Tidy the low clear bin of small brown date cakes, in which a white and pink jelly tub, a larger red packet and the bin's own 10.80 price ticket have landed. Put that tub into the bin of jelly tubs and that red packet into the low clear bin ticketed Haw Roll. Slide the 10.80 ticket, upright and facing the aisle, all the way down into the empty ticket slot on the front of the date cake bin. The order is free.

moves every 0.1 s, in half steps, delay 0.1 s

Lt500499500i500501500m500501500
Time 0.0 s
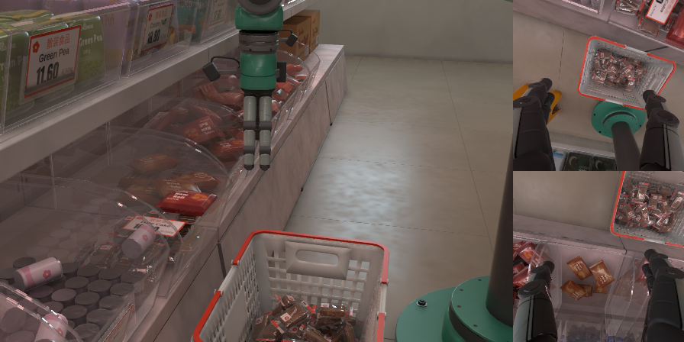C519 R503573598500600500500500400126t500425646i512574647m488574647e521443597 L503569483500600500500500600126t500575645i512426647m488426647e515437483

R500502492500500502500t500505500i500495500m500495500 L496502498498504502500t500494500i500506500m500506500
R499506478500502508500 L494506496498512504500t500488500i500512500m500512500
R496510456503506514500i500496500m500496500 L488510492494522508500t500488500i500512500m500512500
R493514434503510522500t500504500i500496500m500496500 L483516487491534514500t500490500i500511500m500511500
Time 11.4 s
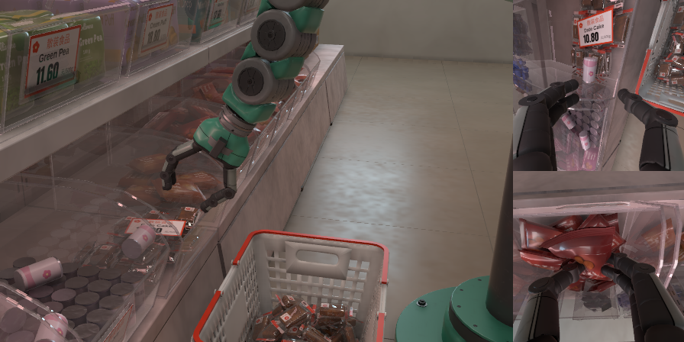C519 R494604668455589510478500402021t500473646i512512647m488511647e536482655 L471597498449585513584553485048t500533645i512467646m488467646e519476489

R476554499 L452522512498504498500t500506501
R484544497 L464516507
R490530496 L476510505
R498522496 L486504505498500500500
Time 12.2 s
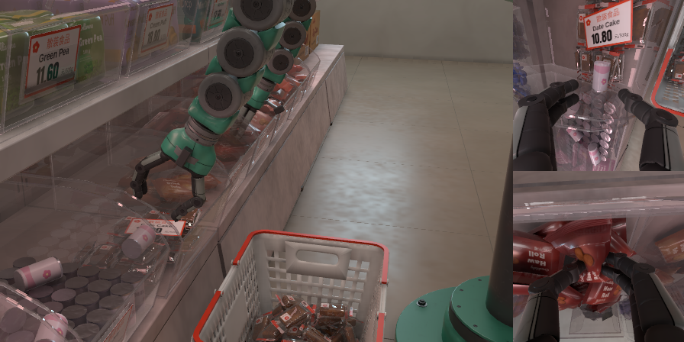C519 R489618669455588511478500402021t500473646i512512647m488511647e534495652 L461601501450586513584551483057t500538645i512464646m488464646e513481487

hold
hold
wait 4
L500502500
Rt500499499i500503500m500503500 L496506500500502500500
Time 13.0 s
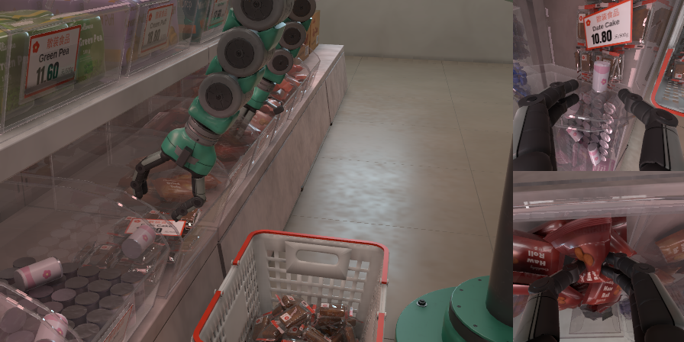C519 R489617669454588511478500402020t500474646i512511647m488511647e534495652 L461601501450586513584551483057t500538645i512464646m488464646e513481487

Rt500490500i500517501m500518501 L492512502
Rt500481500i500527501m500528501 L486522503498504498500
Rt500481500i500531500m500531500 L482532503496506498500
Ri500522498 L476538505496506498500
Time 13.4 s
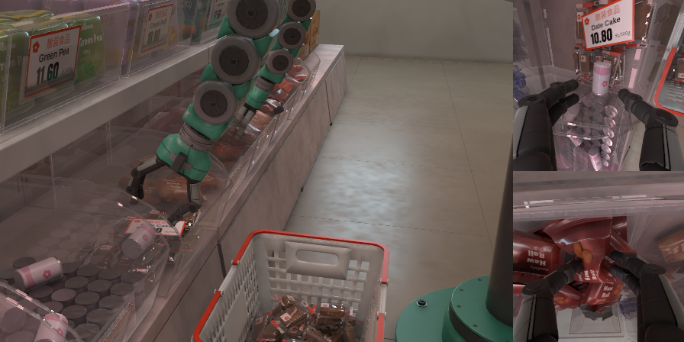C519 R489617669454588511478500402060t500458646i512535648m488535648e534495652 L458606501452587513584550479057t500538645i512464646m488464646e511486486

L470540503496506498500
Ri500505499m500505499 L472540503496506500500
L480540503496504500500
L480530503498502500500
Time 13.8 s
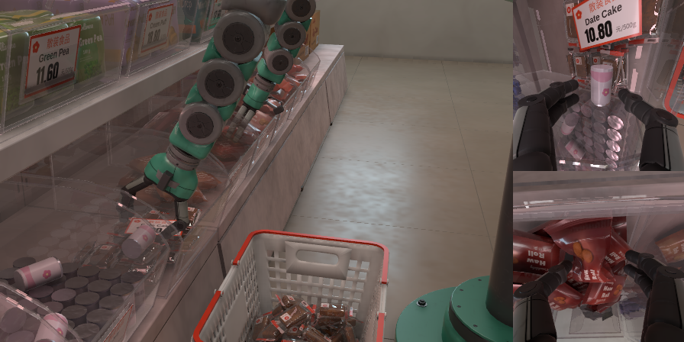C519 R489617669455588511478500402077t500452646i512547647m488546647e534495652 L452615502453587513583549474057t500538645i512464646m488464646e508495486

L484526505
L490524502
R500498500 L490518504
L492512502
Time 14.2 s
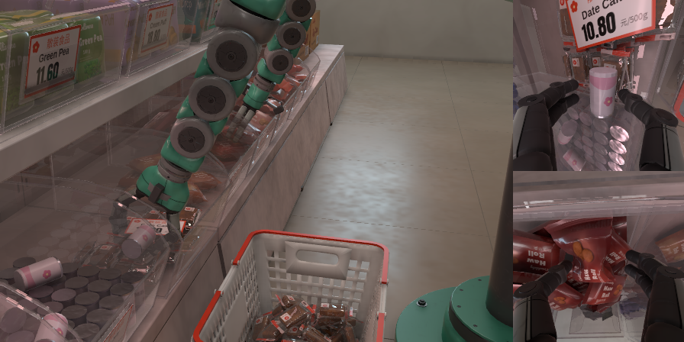C519 R489617669454588511478500402077t500452646i512547647m488547647e534494652 L449620503453588513584548474057t500538645i512464646m488464646e507501486

L496508500t500497500i500503500m500503500
R502494500 Lt500495500i500505500m500505500
R506484500 Lt500495500
R508472498 Lt500495500i500505500m500505500
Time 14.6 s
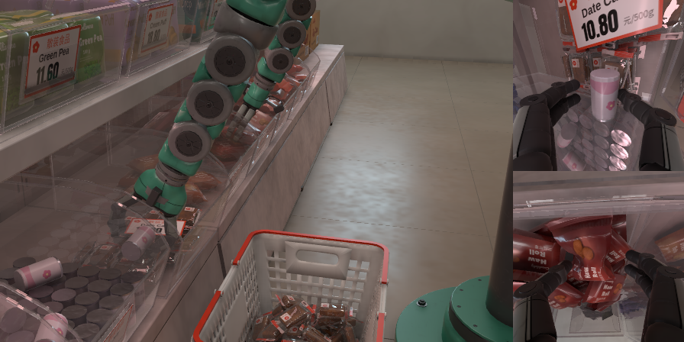C519 R489615669454588511478501402077t500452646i512547647m488547647e534493652 L449621503453587513584548474050t500534646i512467646m488467646e507503486

R512462496 Lt500495500i500505500m500505500
R520452491 Lt500495500i500505500m500505500
R526446491 Lt500495500i500504500m500504500
R539448480500500502500 Lt500495500i500504500m500504500
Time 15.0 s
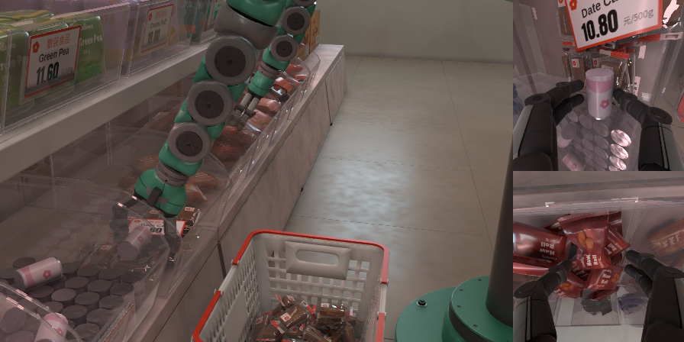C519 R493605667454588511478501402077t500452646i512547647m488547647e537482653 L449621503453587513583549474039t500529646i512472646m488472646e507503486

R557456468 Lt500495500i500504500m500504500
R568458455500500502500e561458520 Lt500495500i500504500m500504500
R580466445500500502500e565468529 Lt500494499i500505500m500504500
R576472441500500502500e561480524 L500500502t500494499m500505500
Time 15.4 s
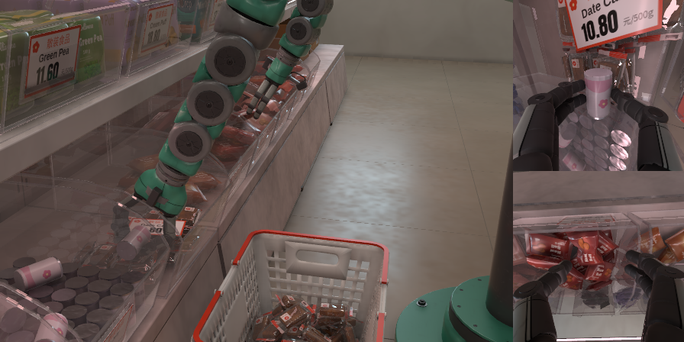C519 R508596658452587512478501403077t500452646i512547647m488547647e549473656 L449621503453587513583549474033t500525646i512475647m488476647e507503486

R561480431498498502500 Lt500494499i500505500m500505500
R539492420 L500500500t500499500i500506500m500505500
R520502411500500504500 Lm500506500
R504512400 Li500507499m500507499
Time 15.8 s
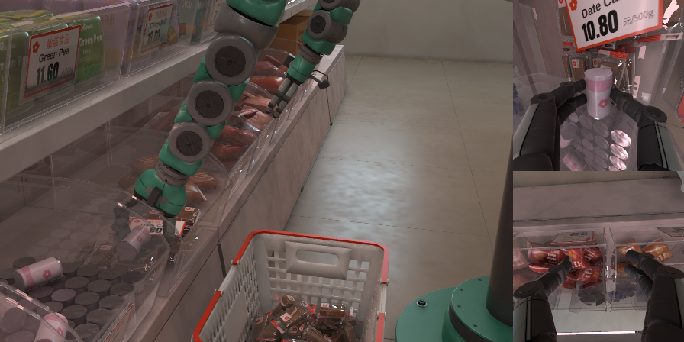C519 R517594641451586511478500402077t500452646i512547647m488547647e553474652 L449621503453587513584549474032t500526646i512477648m488478647e507503486

R492518398e462526409 Li500508499m500507499
R488520394500500502500e464526397 Lt500497499m500507499
R490520394 Li500507499m500507499
R492518404500498502500 Lt500497499i500508499m500507499
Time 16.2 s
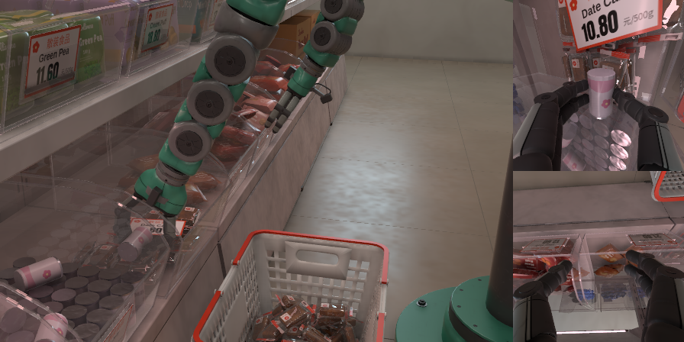C519 R515598618450586512478500403077t500452646i512547647m488547647e544478630 L449621503453587513584548474030t500528647i512480648m488481648e507503486

R491516420 Lt500497499m500507499
R492510442500500502500 L500500502i500508499m500508499
R494506462 Lt500497499i500505499m500508499
R497502482 Lt500497499i500503499m500508499
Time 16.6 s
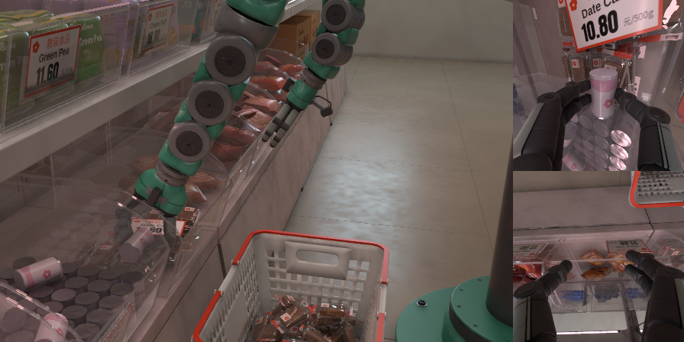C519 R513601605449585511478500402077t500452646i512547647m488547647e540481614 L449621503453587513584549474030t500531647i512483648m488485648e507503487

Li500504499m500504499
Lt500492498i500507498m500506497
Lt500490497i500508497m500507496
Lm500507497
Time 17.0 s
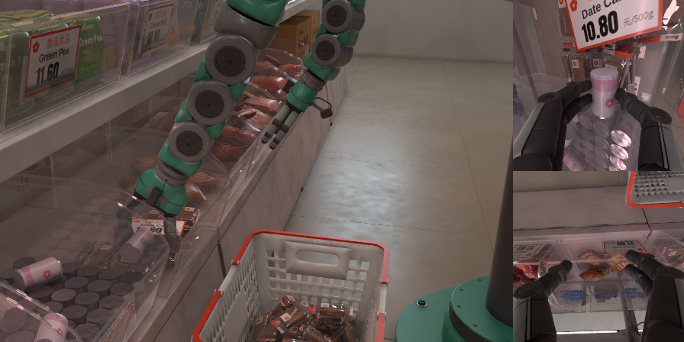C519 R513601604449585511478500402077t500452646i512547647m488547647e540481613 L449621503453587513583549474028t500531646i512484648m488486647e507503487

Lt500491498
L502500500
L504494498
L508486498498500502500
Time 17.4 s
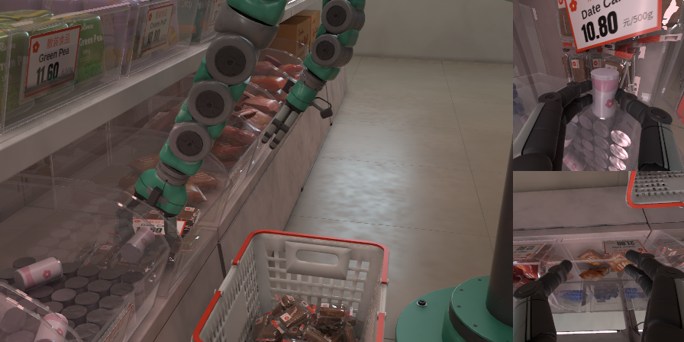C519 R513601604449585511478500402077t500452646i512547647m488547647e540481613 L449620503453587513583549474028t500530646i512485647m488486647e507502487

L514476499498500504500
L518464501500498504500
L526452499500498506500
L538446496500498506500
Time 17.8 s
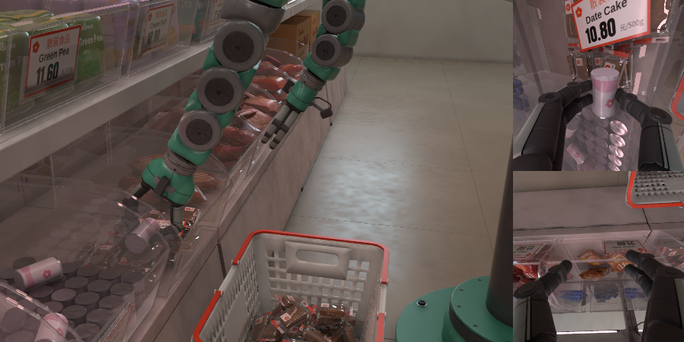C519 R513601604449585511478500402077t500452646i512547647m488547647e540481613 L454613503450586512582551474028t500531646i512485647m488486647e508494489

L544438490500498506500
R500500498t500497500i500503500m500503500 L553436484500498506500
R502502490498498502500t500491500i500508500m500508500 L559434472500498506500
R505502482494498502500t500486500i500514500m500514500 L560440462500498504500
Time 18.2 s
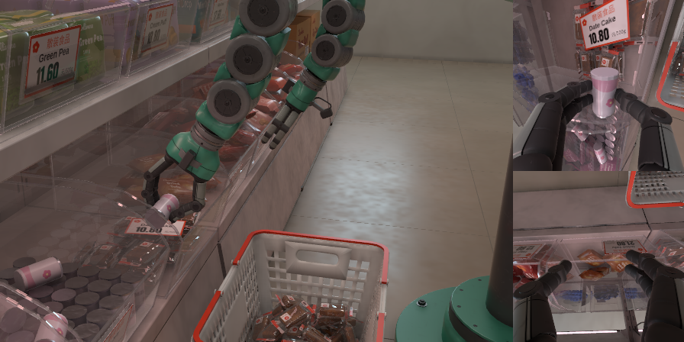C519 R513601604448585511479499402083t500449646i512550647m488550647e540481613 L465599499445583511580556476028t500531646i512485647m488486647e514479492

R509504468488496502500t500486500i500517500m500517500 L542450444500498504500
R512508455484492505500t500482500i500518500m500516500e512516512 L521464429500498502500
R516510443480490505500t500488500i500510500m500514499e514524509 L496480412500496502500
R519512433478488505500t500493500i500508499e512528506 L478494403500496500500
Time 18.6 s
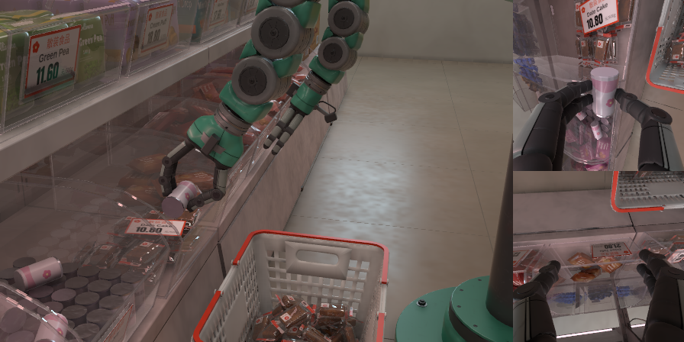C519 R515602594445584499483488402124t500429646i512570647m488570647e542484614 L470591484443582510579557477028t500531646i512485647m488486647e516471483

R521512429476486505500t500495499m500504500 L468506405
R521512431476488507500t500497499 L459514418498498498500
R517512431474488507500i500501500 L453530438498498494500
R515512431474488507500 L442536460498498494500
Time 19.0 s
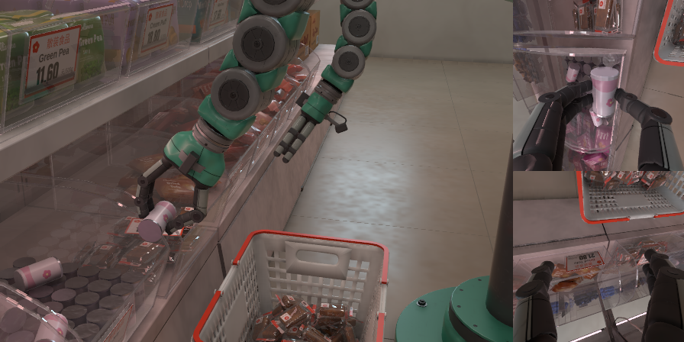C519 R519605579442579480493471405126t500425645i512574646m488574647e543491612 L461595467445583508580555478028t500531646i512485647m488486647e514475463

R519512431476488507500 L441548474496498492500
R519512431476488507500 L441552486496498492500
R517512431476488507500 L446548492496498492500
R517512431476488505500 L456544496
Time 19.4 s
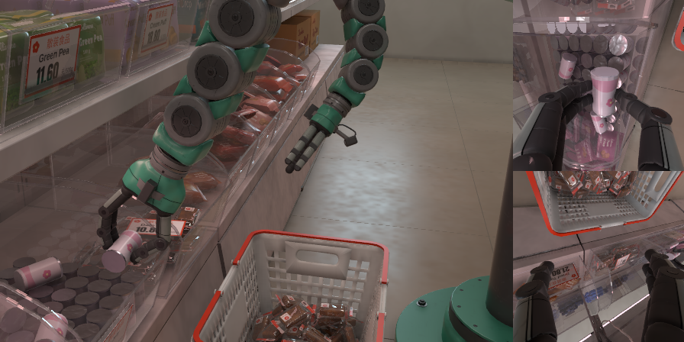C519 R523607563442571461503454411126t500425645i512574646m488574647e542500606 L449605462450586505584550478028t500531646i512485647m488486647e511488457

R517512431476488507500 L468538499498500498500
R517512431476488507500 L474530501
R516512439478490507500 L484532505500500498500
R514510449480490505500 L482526505
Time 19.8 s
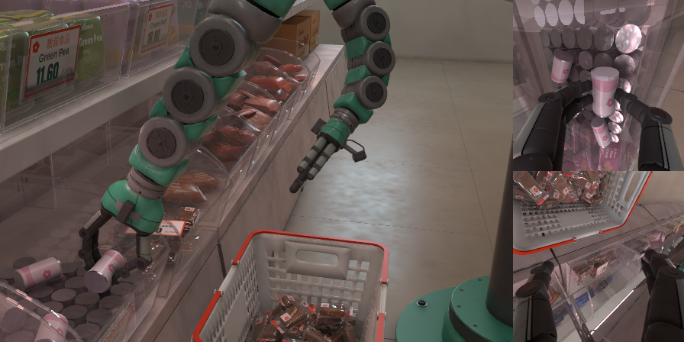C519 R527609548442561445512440421126t500425645i512574646m488574647e542510598 L443613462451587505585548477028t500531646i512485647m488486647e511499455

R513508463486492503500 L488524504
R505502476492496502500 L490520502
R502500488496498502500 L492514500
L494508502
